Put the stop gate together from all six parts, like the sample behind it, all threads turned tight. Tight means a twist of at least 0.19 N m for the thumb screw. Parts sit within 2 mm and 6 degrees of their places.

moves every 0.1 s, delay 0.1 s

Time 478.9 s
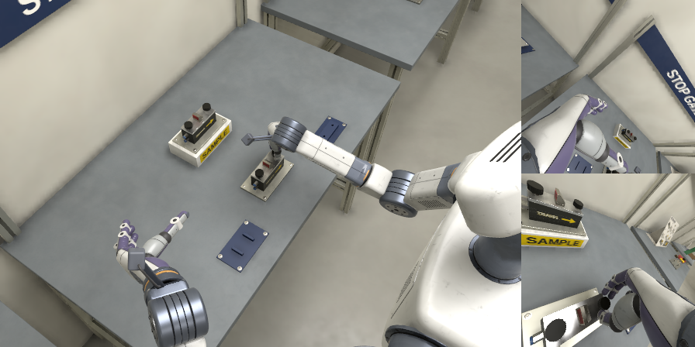C555 R511773465501600500479500598027t514525624i524567625m506568626r490541563l478540555e592748413 L454683354514525596592461496096t515512623i521394624m504394625r487393622l472396602e485725255

R500503501500486501500r500500502l500500502
R500501501
R500500501499500501500
hold
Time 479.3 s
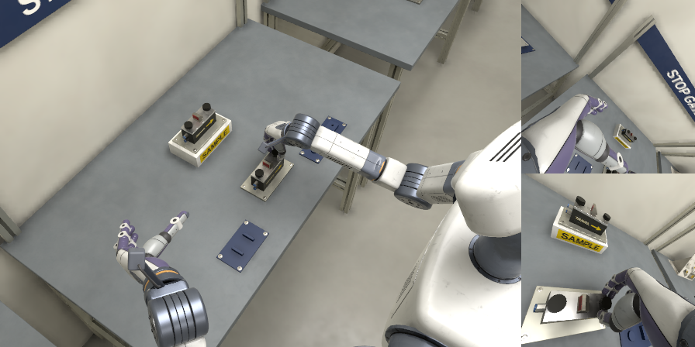C555 R511774465500600501453500588028t514525624i524568626m506568626r490540566l478539559e599747417 L454683354514525596592461496096t515512623i521394624m504394625r487393622l472396602e485725255

hold
R500500500500500500500t501503500i500497500m500497500
Rt501505500i500494500m500494500
Rt500505500
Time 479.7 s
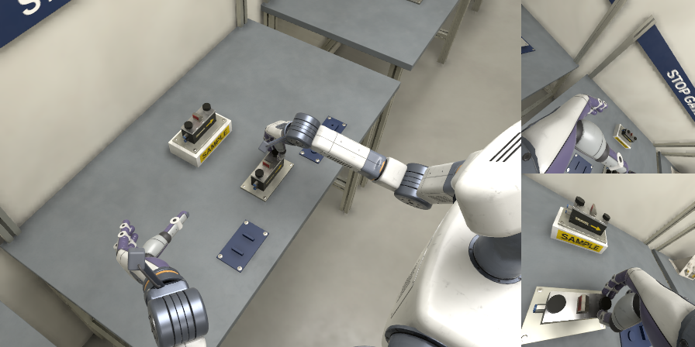C555 R511774465500600500453500588026t515526624i524567626m506567626r490540566l478539559e599747417 L454683354514525596592461496096t515512623i521394624m504394625r487393622l472396602e485725255

Rt500501500i500494500m500495500
Rt501510497i499496498m500496497r500500499
Rt503523492i498490496m499490495r500500497l501500498
Rt504535485i497485494m499485492
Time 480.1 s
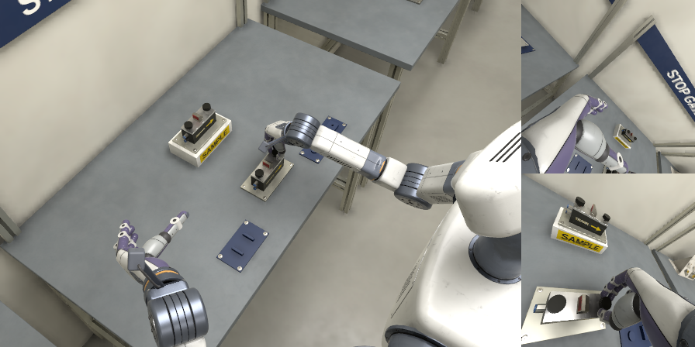C555 R511774465500600500453500588019t515528625i524561626m506562626r490540566l478539559e599747417 L454683354514525596592461496096t515512623i521394624m504394625r487393622l472396602e485725255

R499500500500502500500t504531487i498487495m499486494r500500497l501500497
R499499501500506500500t504531487i497486495r500500497
R499499501500512500500t504529488i497487495m500487494l501500498
R499500502500517500500t505532486i497485494m500485493r500500497l500500498
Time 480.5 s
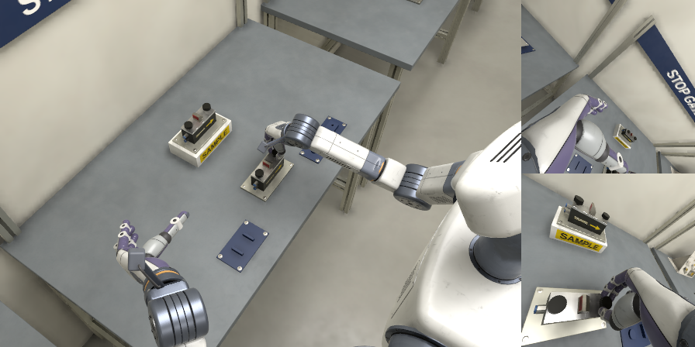C555 R511775465500600500456500590015t514531624i524561625m505562625r490540562l479539556e598747416 L454683354514525596592461496096t515512623i521394624m504394625r487393622l472396602e485725255

R500500502500521500500l500500498
R500500502500525500500i498487495r500501497l500500498
R501500502500527500500t509531487i498488495m500485493r500501497l500501498
R501500501500527499500t510530487i498489496l500501498e477495496
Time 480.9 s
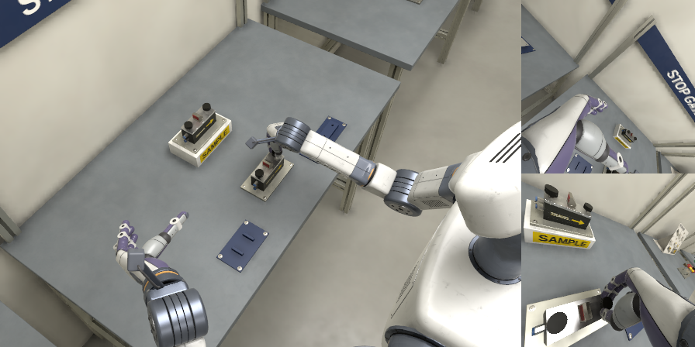C555 R510775465500600500482500598015t510531624i523560624m506563625r490540559l479539554e591748412 L454683354514525596592461496096t515512623i521394624m504394625r487393622l472396602e485725255

R501500501500527499500t511529488i498490496m499485493r500501498e480491504
R502500501500527499500t512528488m499485493l500501499
R502500501500527500500t513527489m499485493r500501499
R502500501500527500500r499501499l500501499
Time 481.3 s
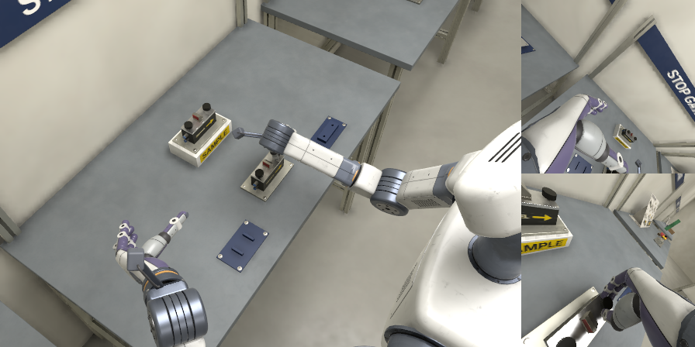C555 R510774465500600500520500598015t509531623i523559624m506563625r490542557l478541552e582745411 L453683354514525596592461496096t515512623i521394624m504394625r487393622l472396602e485725255

R502500501500528499500t514529488r499501499
R502500500500528499500
R503500500500528499500t517530488m499484493r500501500
R503500500500527500500
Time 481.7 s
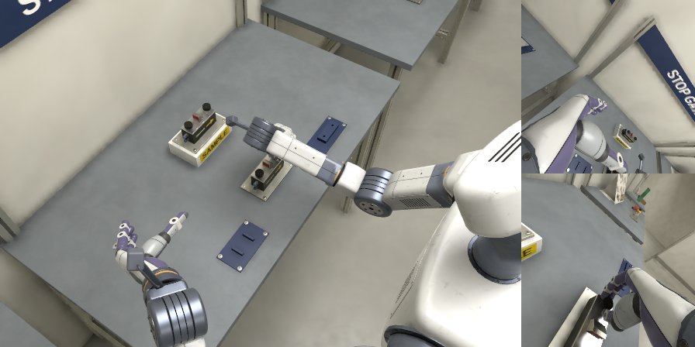C555 R510774466500600500555500583015t507531623i524558624m507564625r490542556l478542551e571741409 L453683354514525596592461496096t515512623i521394624m504394625r487393622l472396602e485725255

R504500499499527500500t516530487m498482492
R504500499499528500500
R503500499500525499500t517530487
R503500499500521499500
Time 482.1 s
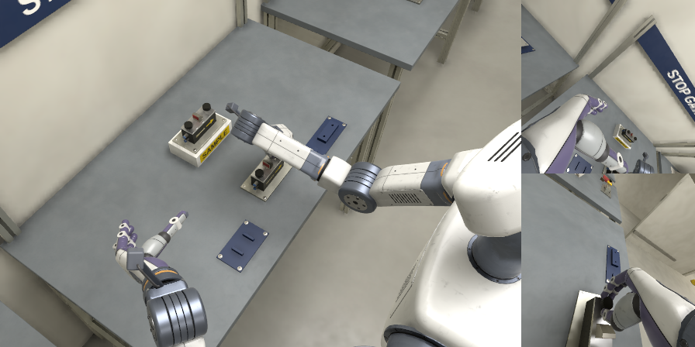C555 R510774466499600500582500557015t509531623i524558624m505563625r490543556l478542551e561734408 L453683354514525596592461496096t515512623i521394624m504394625r487393622l472396602e485725255

R503500499499517500500
R503500499499514500500t519531487m500484492e488489499
R503500499499509500500
hold
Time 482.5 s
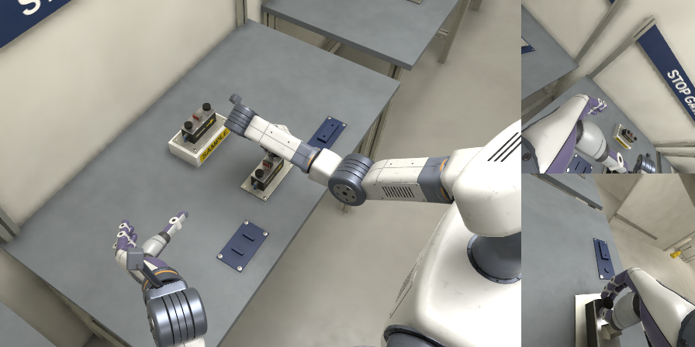C555 R510774466500600500594500535014t515531624i524558624m504563625r490543556l478542551e555728409 L453683355514525596592461496096t515512623i521394624m504394625r487393622l472396602e485725255

R502500496499502500500t494519491i498493497m501486494
Rt490510496i499490497m501488495
Rt490506498m500491497
Rt493505499i499490497
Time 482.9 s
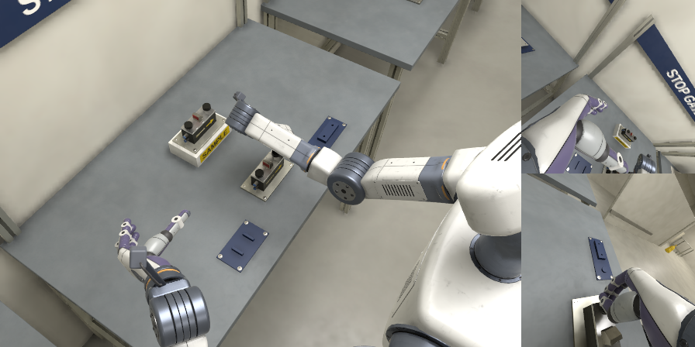C555 R512774467500600500595500531000t528551617i522557623m506556623r490543556l478542551e554728409 L454682355514525596592461496096t515512623i521394624m504394625r487393622l472396602e484725255

Rt493495503i500497499m500498499r500499502l500499501
Rt491480506i501507501m501508501r500498506l501498506
Rt490472507i501513501m501514502r500496507l501498505
Rt488469507m500514502r500499507l501499507
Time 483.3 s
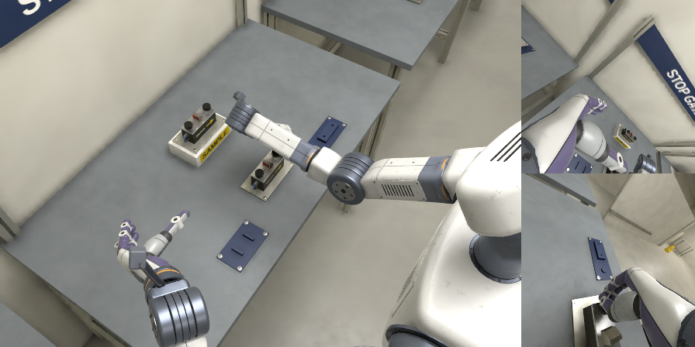C555 R512774467500600500595499530000t528551617i523559624m506558624r490542558l478540553e554728409 L454683355514525596592461496096t515512623i521394624m504394625r487393622l472396602e484725255

Rt486466507m500507501
Rt484464506r500500502l500500502
R494504492t482461505r500500501l500500501
Rt481472500
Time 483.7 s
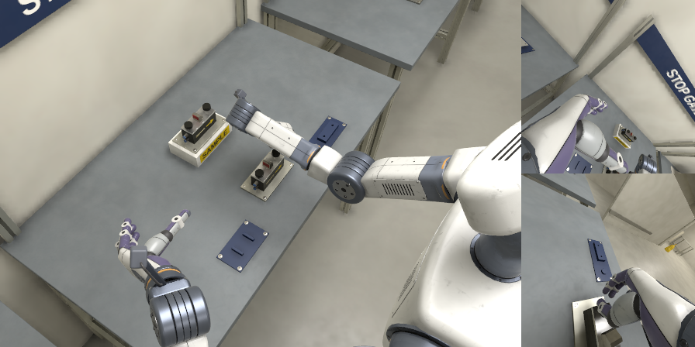C555 R512774468500600501595500530025t524530623i523570625m506571626r490540565l479539559e554727409 L454683355514525596592461496096t515512623i521394624m504394625r487393622l472396602e485725255

Rt498502500
Rt505514500
Rt507517500
Rt505513499
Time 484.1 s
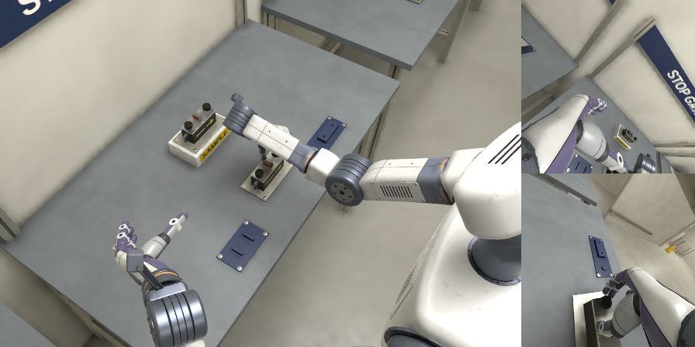C555 R511774465500600500595500531043t511513625i523570625m506571626r490540566l479539560e554728409 L454683354514525596592461496096t515512623i521394624m504394625r487393622l472396602e484725255

Rt502505500
hold
Rt500496500i500503500m500503499
R500496500t500493500i500507500m500506500e497499496
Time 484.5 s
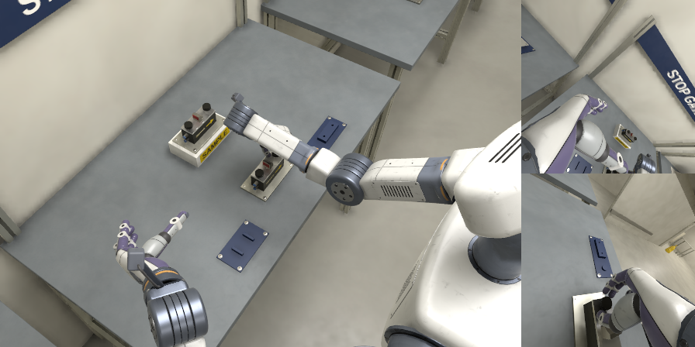C555 R511774466500600500595500531032t515524624i523570625m506571626r490540566l479539560e554728409 L454683354514525596592461496096t515512623i521394624m504394625r487393622l472396602e484725255

R500491500i500506500e494498491
R500485499501497500500e493501484
R502479498503494501500e495507479
R505478496505488502500e507518479
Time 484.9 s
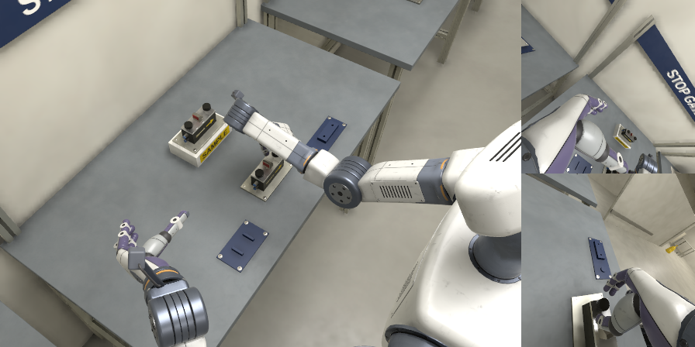C555 R511771466500600500594500533044t515517624i523577625m506576625r490540566l479539560e552728405 L454683355514525596592461496096t515512623i521394624m504394625r487393622l472396602e485725255

R507478495507481503500e522528486
R508481494508476504500e537534497
R508482493509473505500e542534500
R508483492508472507500e541530498
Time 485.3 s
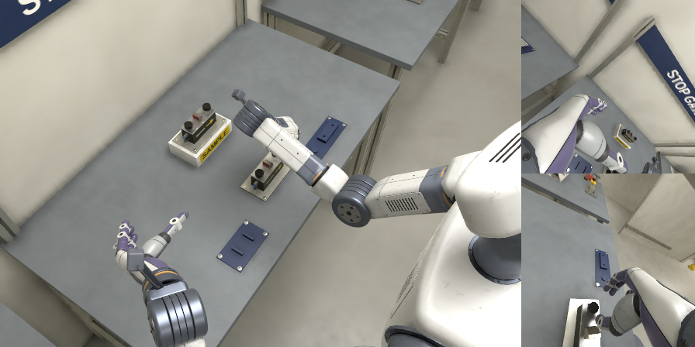C555 R513762464494599508584500555044t515517624i523577625m506577626r490540566l479539560e560738399 L454683354515525596592461496096t515512623i521394624m504394625r487393622l472396602e485725255

R508482492507472508500e543525501
R509482493507473508500e542520503
R509482494506473509500e541517502
R509483495504473510500e539514501
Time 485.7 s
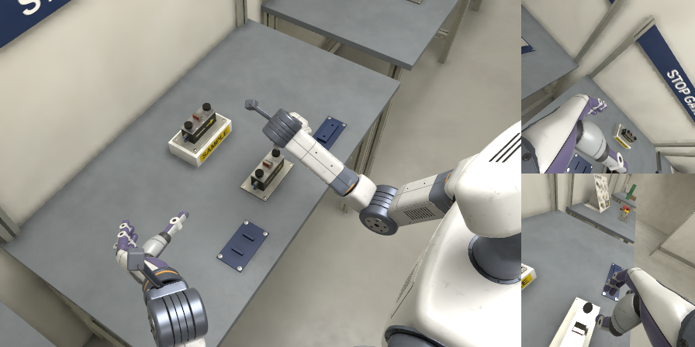C555 R516754461479597514555500583045t515517624i523577625m506577626r490540566l479539560e577749400 L454683354514525596592461496096t515512623i521394624m504394625r487393622l472396602e485725255

R509483495504473510500e544509512
R508485496503477509500e541505516
R505490497501484506500e528502511
R503494499500491504500
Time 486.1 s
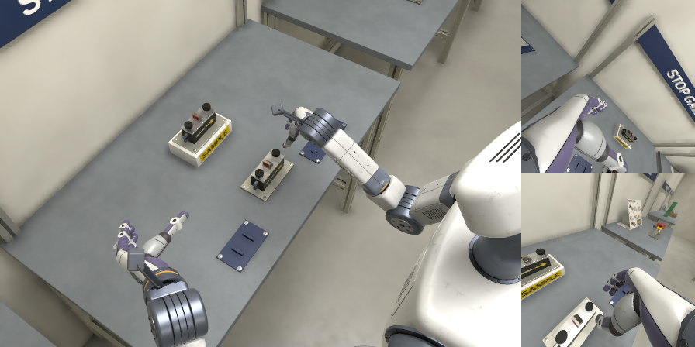C555 R519747459462592509521499598045t515517624i523577625m506577626r490540566l479539560e595753404 L454683354514525596592461496096t515512623i521394624m504394625r487393622l472396602e485725255

R500498499
hold
R500500500500500500500
hold
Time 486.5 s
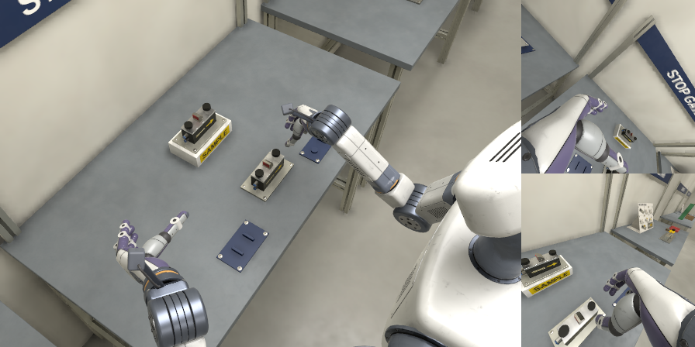C555 R519746458458591505513500599045t515517624i523577625m506577626r490540566l479539560e598753405 L454683354514525596592461496096t515512623i521394624m504394625r487393622l472396602e485725255

hold
hold
hold
hold
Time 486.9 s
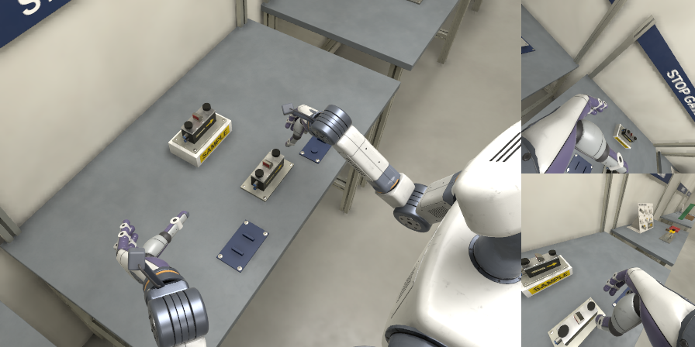C555 R520746458458591505513500599045t515517624i523577625m506577626r490540566l479539560e598753405 L454683354514525596592461496096t515512623i521394624m504394625r487393622l472396602e485725255

hold
hold
hold
hold
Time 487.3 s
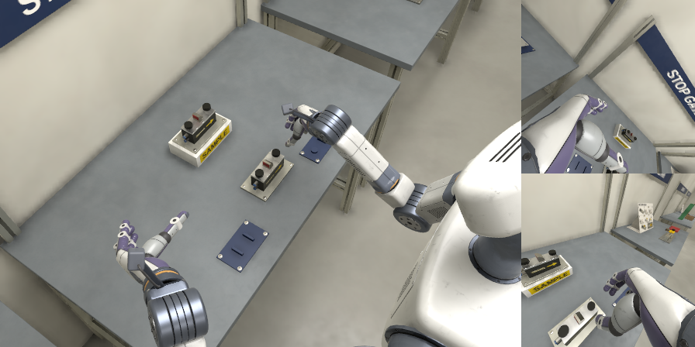C555 R520746458458591505513500599045t515517624i523577625m506577626r490540566l479539560e598753405 L454683354514525596592461496096t515512623i521394624m504394625r487393622l472396602e485725255

hold
hold
hold
hold
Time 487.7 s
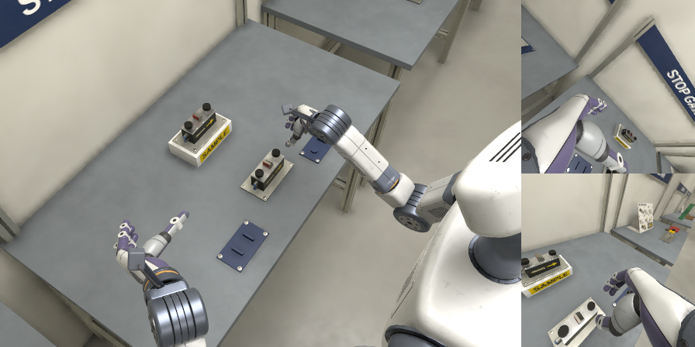C555 R520746458458591505513500599045t515517624i523577625m506577626r490540566l479539560e598753405 L454683354514525596592461496096t515512623i521394624m504394625r487393622l472396602e485725255

done
